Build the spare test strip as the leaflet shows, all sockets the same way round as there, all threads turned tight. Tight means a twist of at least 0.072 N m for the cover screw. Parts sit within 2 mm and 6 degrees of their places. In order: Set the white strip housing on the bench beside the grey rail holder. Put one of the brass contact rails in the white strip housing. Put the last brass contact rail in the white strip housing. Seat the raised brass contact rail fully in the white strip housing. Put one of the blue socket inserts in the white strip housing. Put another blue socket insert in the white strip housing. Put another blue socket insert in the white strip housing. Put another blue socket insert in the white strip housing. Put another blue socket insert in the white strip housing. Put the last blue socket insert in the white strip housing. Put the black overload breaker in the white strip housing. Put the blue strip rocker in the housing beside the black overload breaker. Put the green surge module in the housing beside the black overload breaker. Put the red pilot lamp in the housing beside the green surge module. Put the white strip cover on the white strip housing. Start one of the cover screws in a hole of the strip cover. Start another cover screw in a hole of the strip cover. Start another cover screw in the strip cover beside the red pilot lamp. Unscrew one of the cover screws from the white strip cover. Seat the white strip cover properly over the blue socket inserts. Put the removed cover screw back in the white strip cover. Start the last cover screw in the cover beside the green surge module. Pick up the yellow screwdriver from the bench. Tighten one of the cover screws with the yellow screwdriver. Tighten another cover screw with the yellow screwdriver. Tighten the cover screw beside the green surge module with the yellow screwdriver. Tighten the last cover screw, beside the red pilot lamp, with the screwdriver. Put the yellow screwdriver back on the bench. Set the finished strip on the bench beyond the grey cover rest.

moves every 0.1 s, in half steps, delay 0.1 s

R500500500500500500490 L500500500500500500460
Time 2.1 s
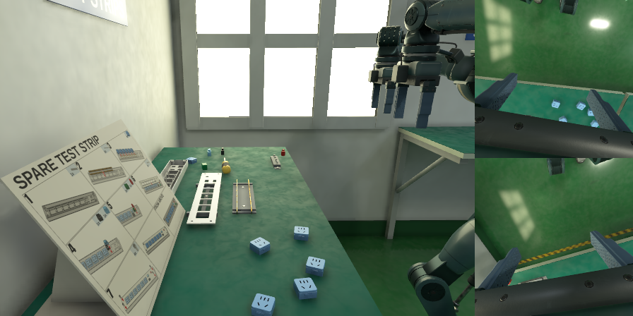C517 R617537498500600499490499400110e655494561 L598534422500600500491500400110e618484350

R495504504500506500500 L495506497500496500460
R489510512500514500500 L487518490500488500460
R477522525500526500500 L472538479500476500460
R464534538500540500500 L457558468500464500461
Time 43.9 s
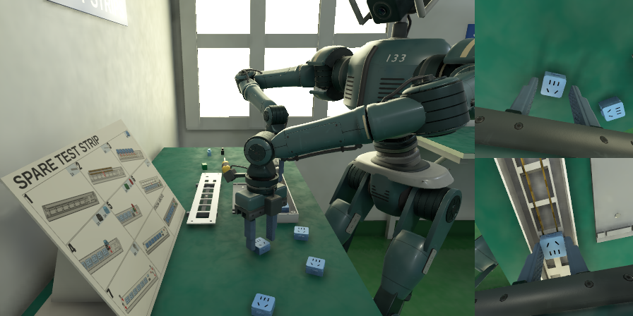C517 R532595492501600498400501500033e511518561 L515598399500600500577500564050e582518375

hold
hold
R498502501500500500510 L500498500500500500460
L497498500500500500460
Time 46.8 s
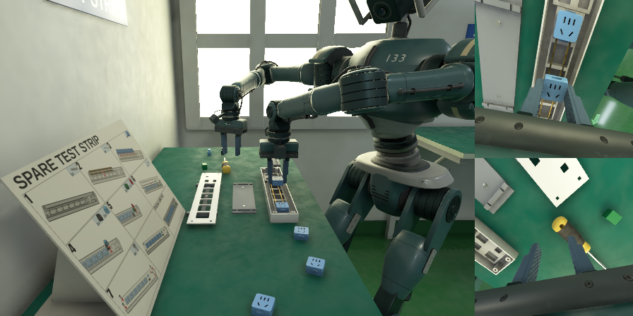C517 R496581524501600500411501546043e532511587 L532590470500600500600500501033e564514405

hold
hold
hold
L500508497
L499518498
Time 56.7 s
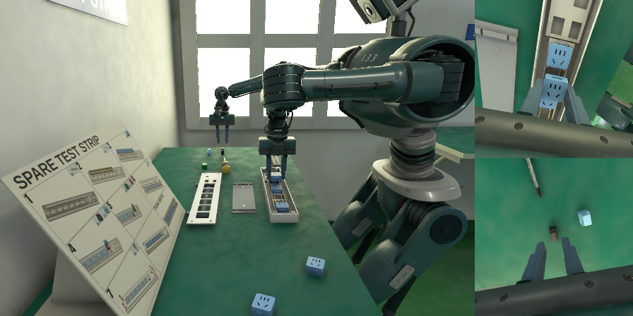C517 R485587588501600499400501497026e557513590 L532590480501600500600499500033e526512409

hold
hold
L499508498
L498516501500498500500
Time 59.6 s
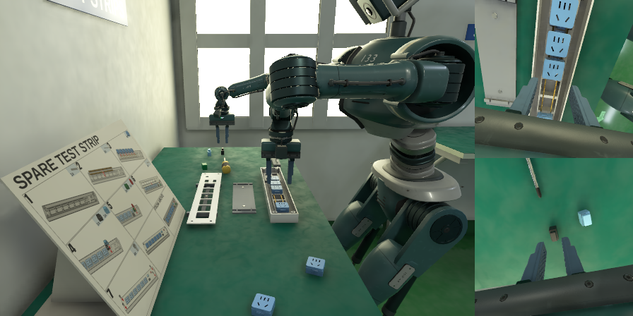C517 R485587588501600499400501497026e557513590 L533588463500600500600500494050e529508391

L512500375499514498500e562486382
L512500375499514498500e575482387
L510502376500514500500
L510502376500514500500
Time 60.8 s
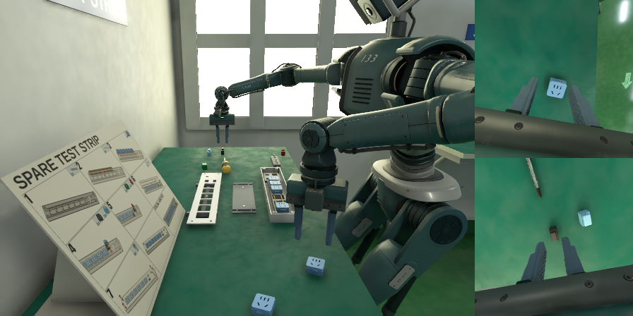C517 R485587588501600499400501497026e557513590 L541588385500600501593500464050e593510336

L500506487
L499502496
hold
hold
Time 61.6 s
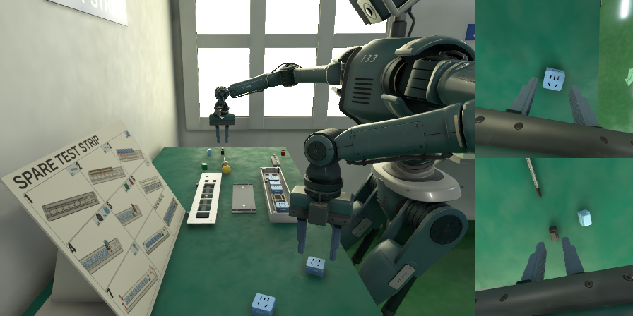C517 R485587588501600499400501497026e557513590 L541592380500600500593500463050e596511336

L499536498
L499528498
L500514500
hold
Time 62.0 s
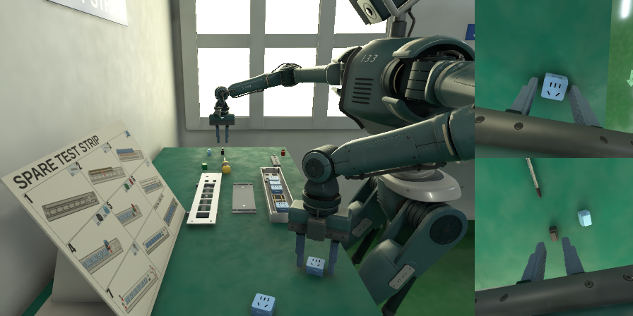C517 R485587588501600499400501497026e557513590 L541599380500600500593500462050e593511336

L500500500
L500500500500500500460
L500500500500500500460
L500500500500500500460
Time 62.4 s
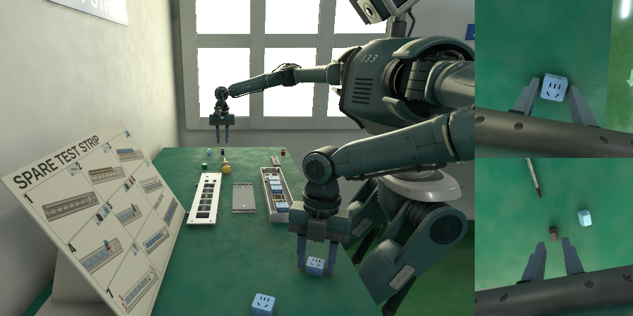C517 R485587588501600499400501497026e557513590 L541600380500600500593500463041e593512336

L500500500500500500464
hold
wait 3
L500486500
L500470503
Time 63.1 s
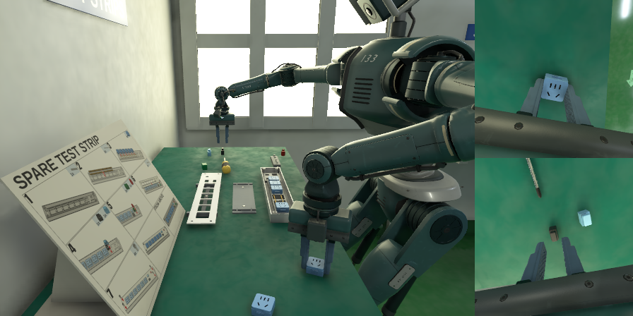C517 R485587588501600499400501497026e557513590 L541600380500600500593500463033e593512336

L499448514
L497434534500496500500
L493450572500490500500
L488478604500484500500
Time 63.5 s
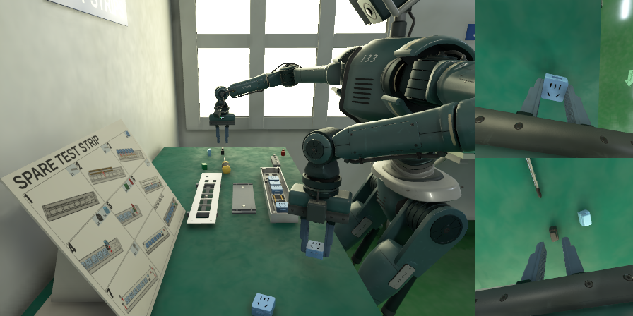C517 R485587588501600499400501497026e557513590 L541589383500600500593500464033e594511336

L487494621499482498500
L487498624502482499500
L487500627503482500500
L485500625501482502500
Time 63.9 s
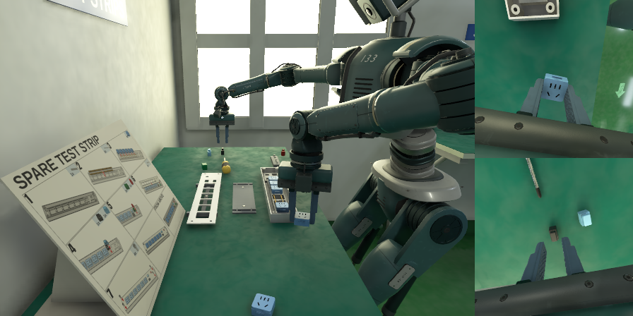C517 R485587588501600499400501497026e557513590 L538586408500600499597500475033e569508343

L487500624500482500500
L485500625502482499500e396506606
L487500624502482499500e413508610
L487500618501482502500e428508610
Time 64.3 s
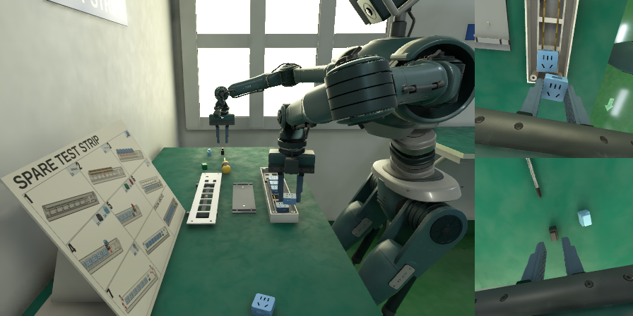C517 R485587588501600499400501497026e557513590 L535586435501600500599499489033e543510364

L488504604501486502500
L490510581501490502500
L495518546501494502500
L497524515
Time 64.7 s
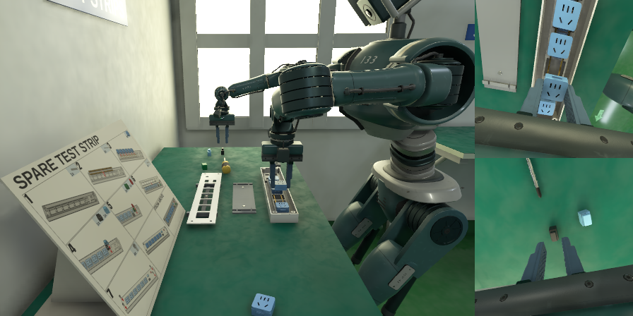C517 R485587588501600499400501497026e557514590 L532587458500600500600500500033e531512385

L500516500
hold
hold
L499508498
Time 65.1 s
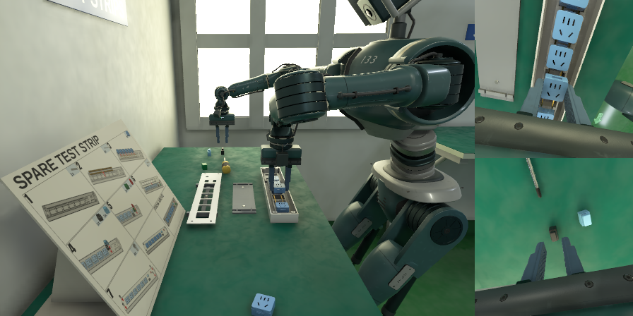C517 R485587588501600499400501497026e557514590 L532591460500600500600500500033e530514388

L499516498500498500500
L499520498
L500518500
L500514500
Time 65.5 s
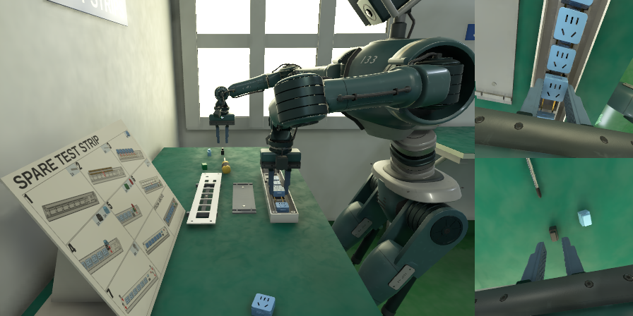C517 R485587588501600499400501497026e557514590 L532594460500600500600500501033e530516388

L500510500
L500506500
hold
hold
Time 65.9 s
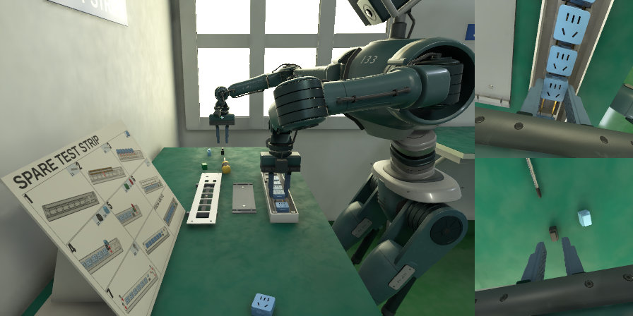C517 R485587588501600499400501497026e557514590 L532596460500600500600500501033e530517388

hold
L498500501
hold
L498502501
L498504501500500500510
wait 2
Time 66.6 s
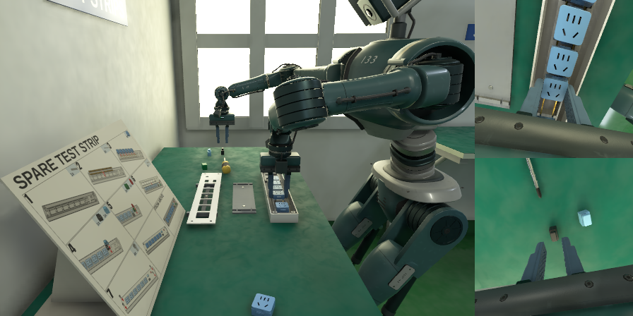C517 R485587588501600499400501497026e557514590 L532596460500600500600500501038e530518388

hold
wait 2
L500484500
L499468496
L494460468500504500500
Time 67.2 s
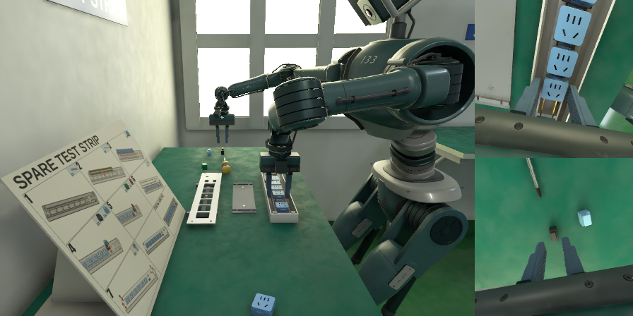C517 R485587588501600499400501497026e557514590 L532595460500600500600500501043e530517388

L489462434500506500507
L481474401500508500500
L479490379500512500500e563478392
L477500370499512498500e574482393
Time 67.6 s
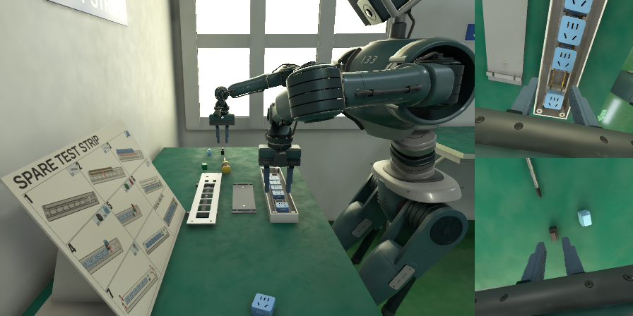C517 R485587588501600499400501497026e557514590 L529588447499600500600501497050e536512375

L477502368499512498500e585484405
L477502368499512498500
L477500370500514500500
L477500370500514500500
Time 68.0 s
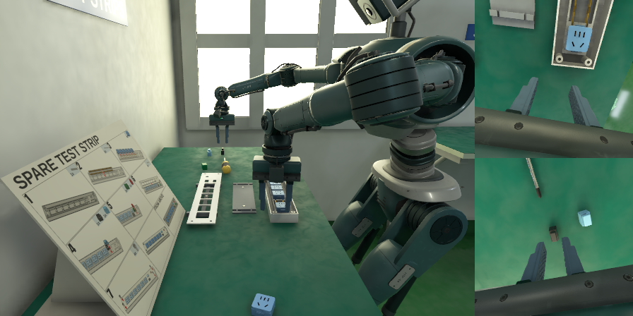C517 R485587588501600499400501497026e557513590 L524588418500600500599500488050e554509353

L477500370500512500500
L476500369498512501500
L475500372498512501500e565498474
L475500372499514498500e550496481
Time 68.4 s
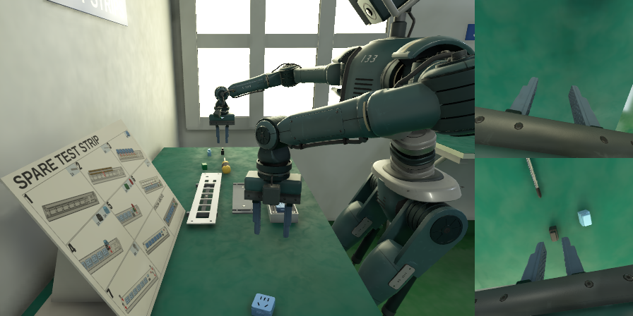C517 R485587588501600499400501497026e557513590 L519588390500600500598500479050e573509342

L475498372499514498500e538500486
L478500385498512501500e529504491
L482500405498510501500e517502496
L488504437e504500499
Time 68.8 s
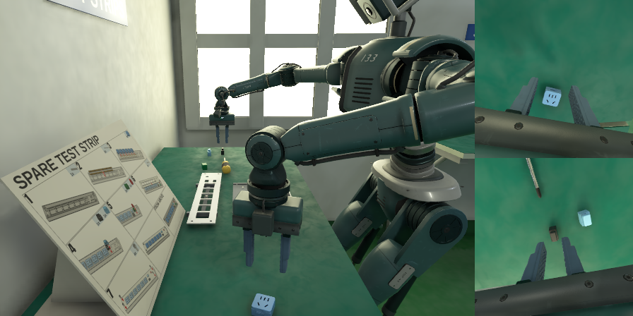C517 R485587588501600499400501497026e557513590 L515588363500600500595500470050e582509338

L493510464
L497508487500502500500
hold
L498500501
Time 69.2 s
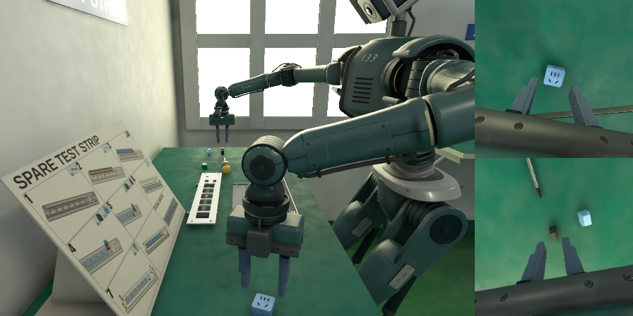C517 R485587588501600499400501497026e557513590 L513589353501600500595499467050e582509338

hold
L500502500
L501510502
L501522502
L500536500
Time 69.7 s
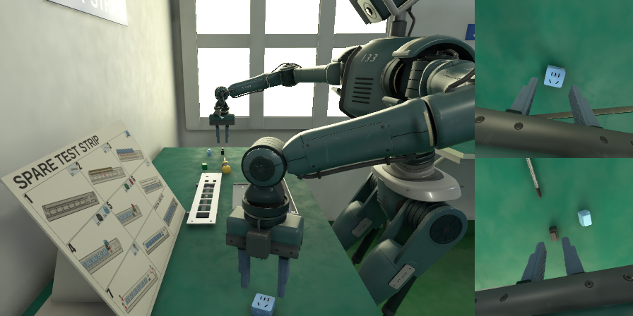C517 R485587588501600499400501497026e557513590 L513590353501600500594499467050e582510338

L500544500
L500538500
L500528500
L500514500
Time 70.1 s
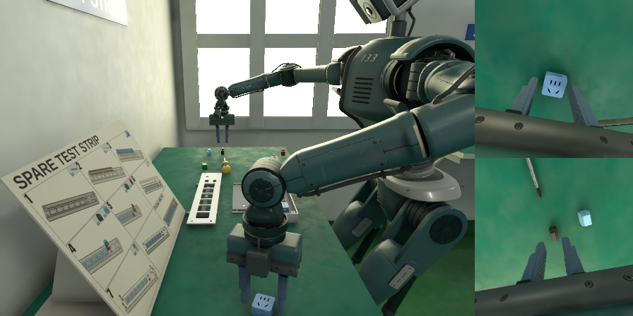C517 R485587588501600499400501497026e557513590 L513598353501600500594499467050e580511339

hold
L500500500
L500500500500500500460
L500500500500500500460
L500500500500500500460
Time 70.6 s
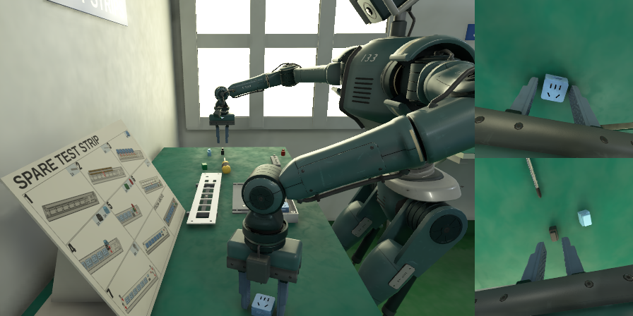C517 R485587588501600499400501497026e557513590 L513600353501600500594499467049e579512339

L500500500500500500460
hold
hold
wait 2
L500484500
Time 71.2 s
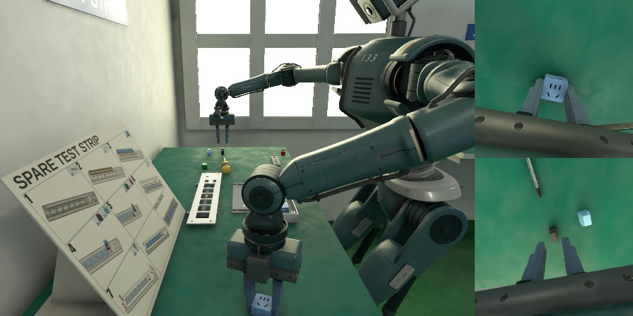C517 R485587588501600499400501497026e557513590 L513600353501600500594499467033e579512339

L501466504
L504446517500498500500
L508436538500496500500
L515452574500492500500
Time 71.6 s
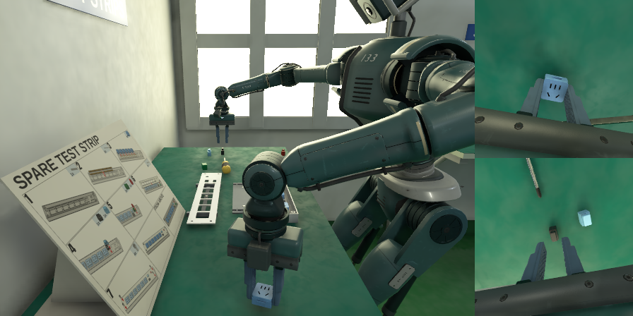C517 R485587588501600499400501497026e557513590 L513593355500600500595500467033e581510338

L522478610500490500500
Re501500502 L526494624500488497500e467492510
L526500627502486499500e453490516
L525500626500486500500
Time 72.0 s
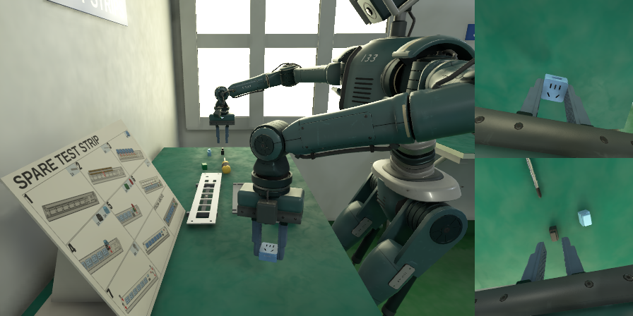C517 R485587588501600499400501497026e557513590 L518587376500600500597499474033e579509339

L526502627502486499500
L526502627502486499500
L526500624500486500500
L525500626501488502500e414498559
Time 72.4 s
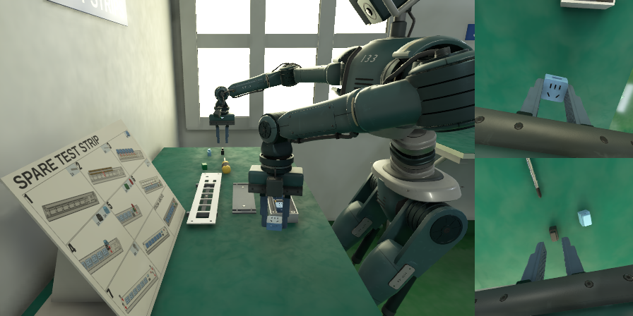C517 R485587588501600499400501497026e557513590 L523587404501600500599499484033e565508346

L525500626503486500500e412502572
L525500626502486499500e413504584
L524502621500486500500
L521504605500488500500
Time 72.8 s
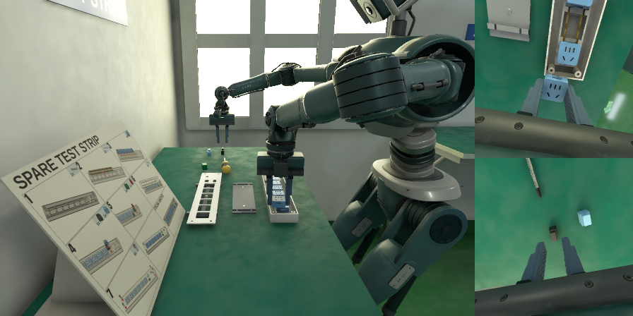C517 R485587588501600499400501497026e557513590 L529587431500600500600500494033e545509361

L517508582500492500500
L509518548501496502500
L503524519
L500516503502498499500
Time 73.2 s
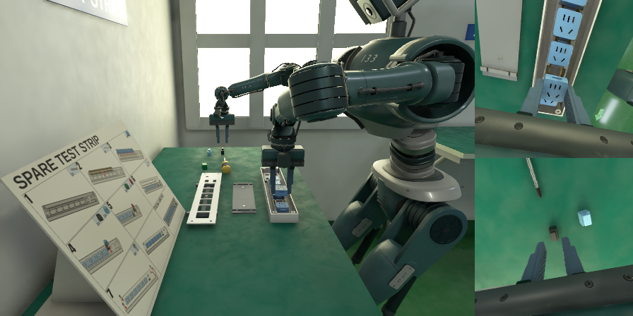C517 R485587588501600499400501497026e557513590 L532589449500600500600500500033e534512377

hold
hold
L500508500
L500518500
